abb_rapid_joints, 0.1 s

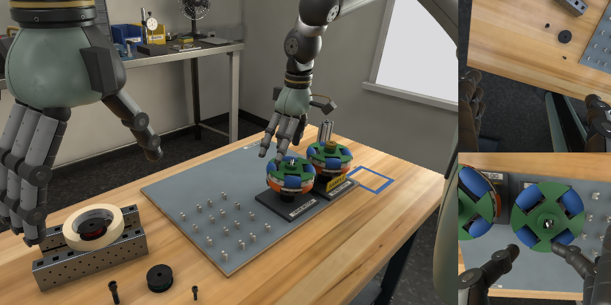R joints 129 45 -123 126 -71 19 82, 435 -218 166, 1 1 -100, 8 100 1, 40, tips 0 -29 145, 23 91 138, 0 29 147, -23 86 142. L joints -14 143 35 117 -69 49 -119, 429 279 338, 0 0 -100, 0 -100 0, 126, tips 0 76 145, 23 -74 147, 0 -74 147, -23 -74 147. Torso joints 676. Base. Camera 168 413 513, 51 -71 -49, -81 -58 0
T_ROB_R: MoveAbsJ [129.5,44.6,-122.7,126.3,-70.7,19.4,82.0], vmax, fine, tool0;
T_ROB_R: g_MoveTo 39.7;
T_ROB_R: Set_thumb [0.0,-28.8,145.0];
T_ROB_R: Set_index [23.0,91.4,138.4];
T_ROB_R: Set_middle [0.0,28.7,146.6];
T_ROB_R: Set_ring [-23.0,85.9,141.5];
T_ROB_L: MoveAbsJ [-13.7,142.9,34.9,117.5,-69.3,48.8,-119.5], vmax, fine, tool0;
T_ROB_L: g_MoveTo 126.1;
T_ROB_L: Set_thumb [0.0,75.7,144.9];
T_ROB_L: Set_index [23.0,-74.1,146.5];
T_ROB_L: Set_middle [0.0,-74.1,146.5];
T_ROB_L: Set_ring [-23.0,-74.1,146.5];
Set_torso [676.1];
Set_base [0.0,0.0,0.0];

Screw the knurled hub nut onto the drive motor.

T_ROB_R: MoveAbsJ [130.5,46.5,-126.9,119.3,-71.6,20.3,56.0], vmax, fine, tool0;
T_ROB_R: g_MoveTo 45.7;
T_ROB_R: Set_thumb [0.0,-32.0,144.9];
T_ROB_R: Set_index [23.0,100.2,131.2];
T_ROB_R: Set_middle [0.0,31.0,146.5];
T_ROB_R: Set_ring [-23.0,98.9,131.9];
T_ROB_L: MoveAbsJ [-13.8,142.9,34.9,117.5,-69.3,48.7,-119.5], vmax, fine, tool0;
